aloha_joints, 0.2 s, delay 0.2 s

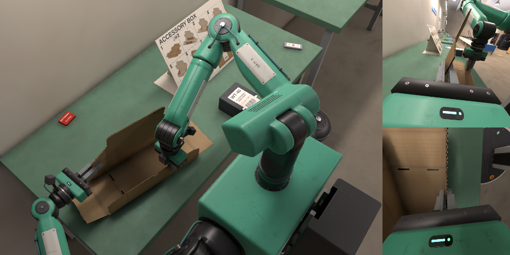R joints 106 17 -119 121 -90 63 11, 417 -28 911, 2 -1 -100, -100 2 -2, 6. L joints 30 45 -30 97 138 -63 -79, 568 169 1017, 1 -100 2, -100 -1 -3, 8. Torso joints 638. Base. Camera -57 426 2017, 38 -46 -80, -77 -64 0
[0.522, 0.791, -0.530, 1.700, 2.410, -1.096, -1.387, 0.07, 1.848, 0.304, -2.074, 2.119, -1.573, 1.094, 0.200, 0.06, 0.638, 0.000, 0.000, 0.000]

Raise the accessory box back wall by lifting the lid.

[0.535, 0.785, -0.547, 1.704, 2.404, -1.104, -1.368, 0.05, 1.840, 0.298, -2.072, 2.111, -1.566, 1.089, 0.175, 0.00, 0.637, 0.000, 0.000, 0.000]
